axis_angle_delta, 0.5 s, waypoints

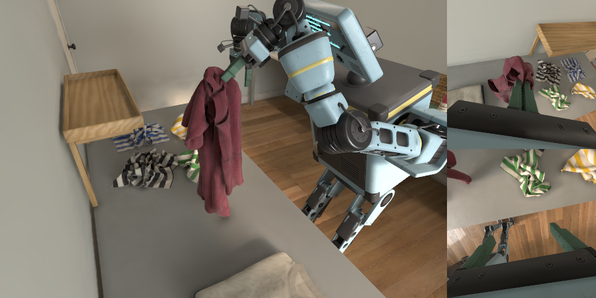R 320 -384 1222, 2 2 -100, 2 -100 -1, 110. L 564 -28 1381, 63 -31 -71, -43 -90 1, 3. Base. Camera 870 584 1611, -36 -75 -56, -90 44 0

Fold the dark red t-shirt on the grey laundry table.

right position: 3.1 0.9 0.4; rotation: 0.39 -0.64 0.66 17.8; gripper: 10.1
left position: 0.0 0.0 0.1; rotation: -0.53 -0.61 0.59 0.1; gripper: 0.0
base: 0.0 0.0 0.0
